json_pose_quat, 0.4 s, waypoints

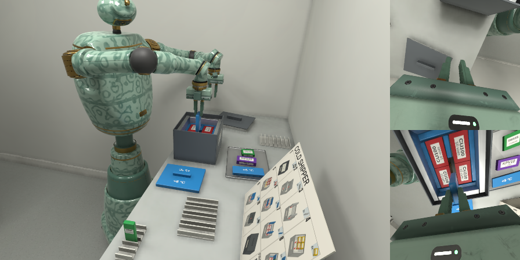R 445 27 1091, -1 0 -100, 98 21 -1, 15. L 401 328 1091, -1 0 -100, -98 -19 1, 21. Base. Camera 848 -916 1498, -37 82 -44, 91 41 2
{"right": {"position": [0.445, 0.027, 1.091], "rotation": [0.002, -0.629, -0.777, 0.003], "gripper": 0.015}, "left": {"position": [0.401, 0.328, 1.091], "rotation": [0.005, 0.770, -0.638, -0.004], "gripper": 0.021}, "base": [0.000, 0.000, 0.000]}

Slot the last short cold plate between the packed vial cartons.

{"right": {"position": [0.441, 0.027, 1.041], "rotation": [-0.013, -0.631, -0.775, -0.003], "gripper": 0.012}}
